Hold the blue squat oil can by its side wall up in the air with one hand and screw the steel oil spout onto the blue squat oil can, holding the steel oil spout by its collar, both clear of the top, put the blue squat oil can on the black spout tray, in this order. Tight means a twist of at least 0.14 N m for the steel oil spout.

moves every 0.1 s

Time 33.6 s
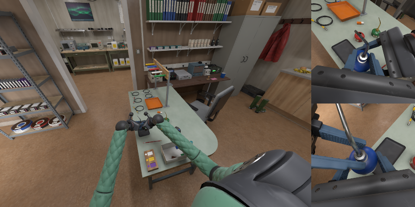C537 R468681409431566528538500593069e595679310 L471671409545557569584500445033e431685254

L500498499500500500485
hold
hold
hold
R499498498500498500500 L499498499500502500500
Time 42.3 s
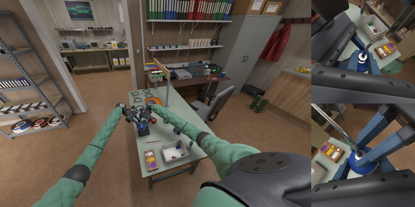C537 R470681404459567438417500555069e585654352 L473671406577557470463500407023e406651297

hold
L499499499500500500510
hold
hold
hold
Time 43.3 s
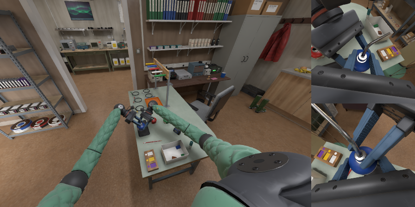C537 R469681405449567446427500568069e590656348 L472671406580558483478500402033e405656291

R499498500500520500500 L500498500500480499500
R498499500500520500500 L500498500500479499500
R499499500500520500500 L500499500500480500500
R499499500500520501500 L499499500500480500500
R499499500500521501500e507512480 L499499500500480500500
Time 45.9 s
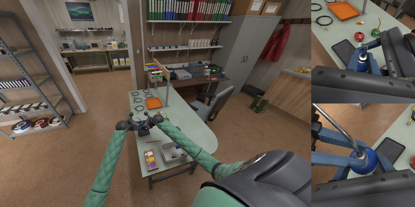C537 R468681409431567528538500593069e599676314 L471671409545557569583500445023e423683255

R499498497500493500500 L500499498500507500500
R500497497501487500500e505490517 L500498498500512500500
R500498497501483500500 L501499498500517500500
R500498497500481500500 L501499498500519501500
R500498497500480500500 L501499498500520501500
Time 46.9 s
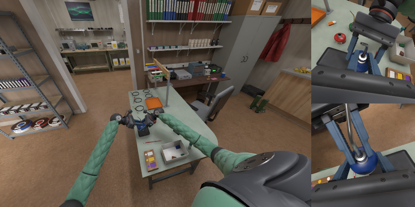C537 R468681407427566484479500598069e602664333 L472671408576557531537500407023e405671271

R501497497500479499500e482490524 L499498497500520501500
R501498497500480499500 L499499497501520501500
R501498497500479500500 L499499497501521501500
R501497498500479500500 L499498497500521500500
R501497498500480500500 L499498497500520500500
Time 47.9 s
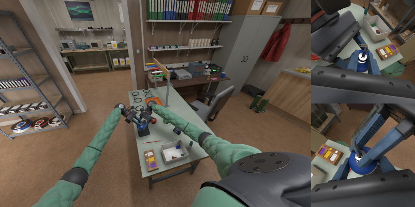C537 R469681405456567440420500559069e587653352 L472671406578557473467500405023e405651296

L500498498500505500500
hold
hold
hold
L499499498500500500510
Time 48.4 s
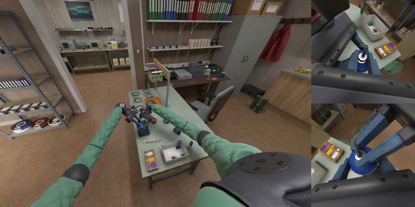C537 R470681405459567438417500556069e586652353 L472671406577557470463501407023e406650298

hold
hold
hold
R499498498500502500500e493504499 L500498498500498500500
R499498498500507500500 L500497499500493500500
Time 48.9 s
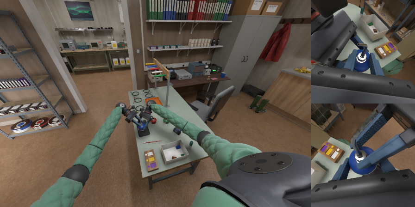C537 R470681405458567439418500557069e586653353 L472671406577557471464500407033e405651297

R499499498500512500500 L500497499500488500500
R499498499500517500500 L500497499500483500500
R499498499500519500500 L500498499500481500500
R499498500500520500500 L500498500500480500500
R498498500500520500500 L500498501500480500500
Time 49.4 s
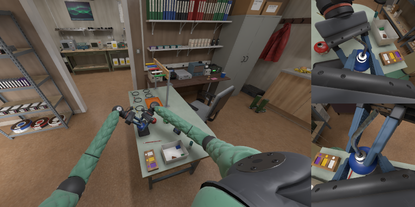C537 R469681405442567453437500578069e594657346 L472670406582557494493500400033e403659286

R498499500500521500500e508512481 L500499501500479500500
R499499501500521501500 L499499500501480500500
R499499500500520501500 L499498500501480499500
R499498500501520500500 L499499500500480499500
R499498500501520500500 L500499500500480500500
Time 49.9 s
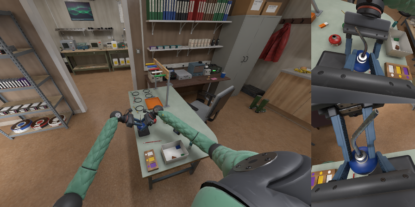C537 R469681406429567478471500596069e602662335 L472671408578557524530500405033e403669273

R500499500500520500500 L499498500500480500500
R500499500500520500500e501512482 L499498500500480500500
R499498500500520500500 L499499500501480500500
R499498499500520500500 L499498500501480500500
R499498500500520500500 L499499500500479500500e522514485
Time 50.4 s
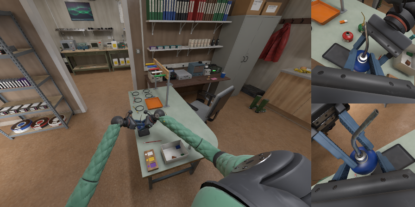C537 R469681407426567505507501600069e605667325 L472670409564557551562500422033e408676263

R499498500501520500500 L499500499500479500500
R500499500501519500500 L499500499500481500500
R500499500500516500500 L499499500501485500500
R499499499500511500500 L499499500501489500500
hold
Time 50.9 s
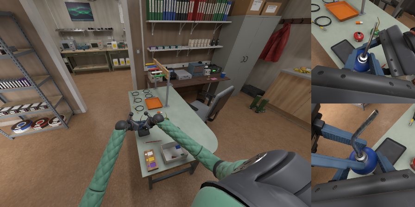C537 R468681409430566527537500593069e601674316 L471671409546557568583500444033e419682256

R499499499500501500500
hold
L500498499500500500484
hold
hold
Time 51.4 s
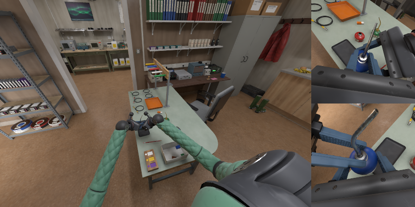C537 R468681408431566528538501593069e601674315 L471671409545557569583500445023e420682256

L499498498
R500498498501498500500 L499498498500502500500
R500498498501493500500e501495509 L500499498500507500500
R500498498500488500500 L500499499500512500500
R499498498500483500500 L500499498500516500500
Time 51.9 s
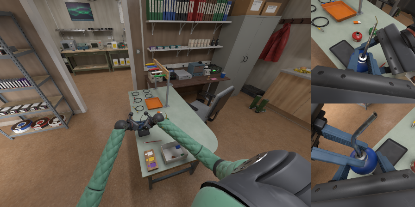C537 R468681409428566521529500596069e603672318 L471671409552557564578500437023e415681258

R499498497500480500500 L500498498500519500500e478485520
R500497497500480500500 L500498497500520501500
R501496496501480500500 L501497497500521501500
R501497496501480500500 L500498496500520501500
R501497496500479500500e490490522 L499498497500520501500
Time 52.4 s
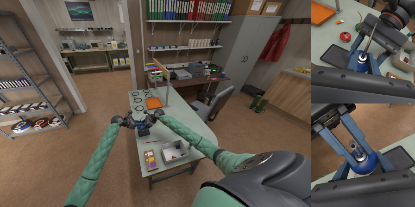C537 R468681407425566495493500600069e605664330 L472671408571557542551500414023e405673266

R501497497500479500500e486491522 L499497497500520500500
R501497497500480500500 L499498497500521500500
R502497497500479499500 L499498497501521501500
R502497498500479500500 L499498497501520501500
R501497498500479500500 L499498497500520501500
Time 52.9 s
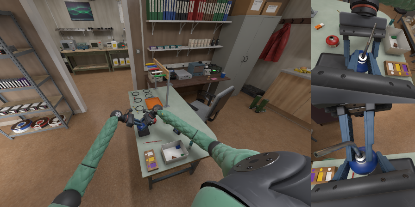C537 R469681406433567468457500590069e600659340 L473671407581557514516500401023e401665278

R501497498500480500500 L499498497500521500500
R501497498500480500500 L498498497500521500500
R502497498500480499500e474492521 L499498497501520500500
R502497498500480499500 L498498497501520501500
R501497497500481500500 L498498496500519501500
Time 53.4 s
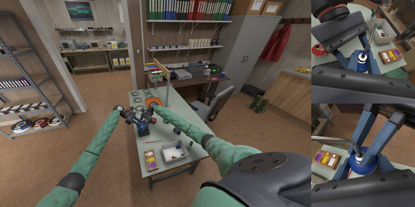C537 R469681405449567446428500569069e591654349 L473671406581557484479501402023e402654291

R501497498500484500500 L498498497500516500500
R501498498500489500500 L499498498500511500500
R501498498500495500500
L499498498
hold
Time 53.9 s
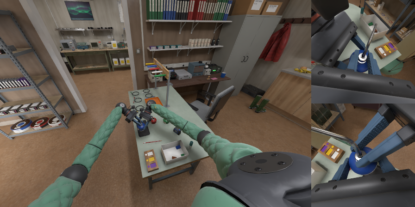C537 R470681404459567438417500556069e587652353 L473671406577557470463501407023e404649297

hold
R500498499 L500498498500500500500
hold
hold
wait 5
L499498498500500500510
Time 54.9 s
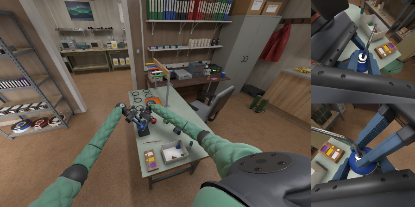C537 R470681405459567438417500556069e587652354 L473671406577557470463501407023e404649297

hold
hold
hold
L500498499500499500500
R499498499500505500500 L500498499500495500500
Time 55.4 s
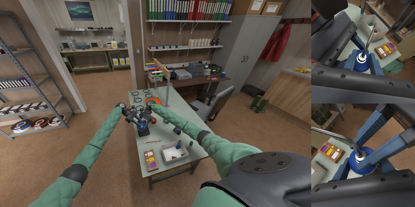C537 R470681405458567438417500556069e587652354 L473671406577557471465501406033e404650297

R499498499500510500500 L500498499500490500500
R499498499500515500500 L499498500500485500500
R498497499501518500500 L499498500500482500500
R499499499500520500500 L500498499500481500500
R499498500500521501500 L500498500500480500500
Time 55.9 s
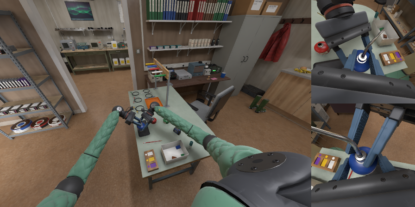C537 R469681405442567454438500579069e595655347 L473671406582557495494500400033e401657288

R499499500500521501500e510511482 L499499501500479500500
R499499500500520500500 L499499500500480500500
R498499500500519500500 L500498500501480499500
R499498500500520500500 L499498500501480499500
R499498500500520500500e506511482 L499499500500480500500
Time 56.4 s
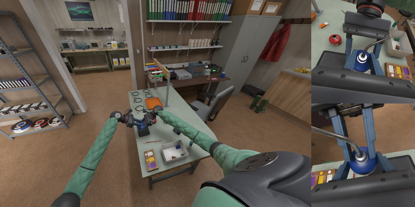C537 R469681406429567478471501596069e603660338 L472671408578557525530500405033e401667274

R499498500501521500500 L500498500500480500500
R499499500501520500500 L500498500500480500500
R499498501500520500500 L499498500500480500500
R499499500500520501500 L499499500500479500500
R499499500500520500500e496514481 L499499500501480500500
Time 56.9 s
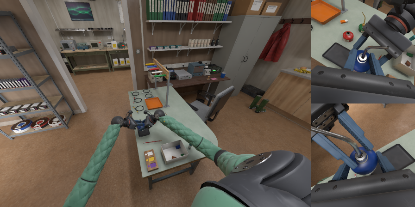C537 R468681407425566506508500600069e607665328 L472671409563558552563500422033e405674264

R500498500500520500500 L499499500501480500500
R500498500501520500500 L499500499500481500500
R500499500501517500500 L499499499500483500500
R500499500500513500500 L499499499500486500500
R499498499500507500500 L499499500
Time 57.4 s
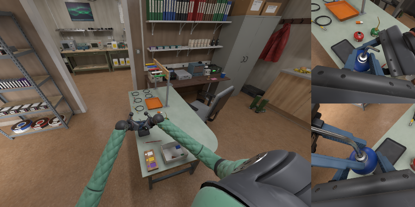C537 R468681409430566527537501593069e604672318 L471671409546557568583500444033e415681257

L499499500501497500500
hold
L500499498500500500484
hold
hold
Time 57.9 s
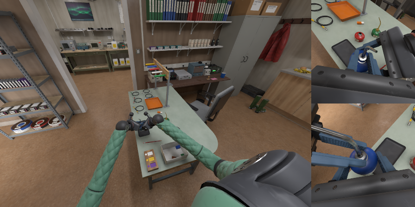C537 R468681408431566528538500593069e603673317 L471671409545557569584500445023e416682256

hold
L499498498500501500500e502499504
R500498498500495500500 L499499498500505500500
R500498498500490500500 L500499499500510500500
R500498498501485500500 L500499499500515500500
R500498497501481500500e504485524 L500498498500518501500
